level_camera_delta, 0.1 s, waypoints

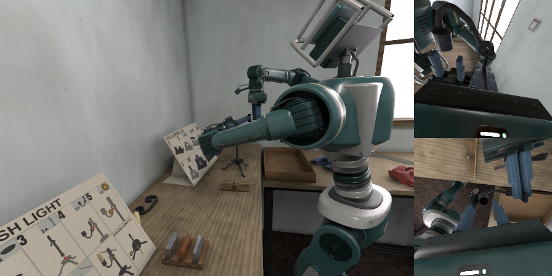R 225 160 927, 1 100 0, -9 0 100, 42. L 201 167 1004, 94 -34 9, -9 0 100, 5. Base. Camera 498, -2 25 97, 100 7 0

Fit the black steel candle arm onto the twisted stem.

R500503500500500500500 L500500500500500500495 B500500500
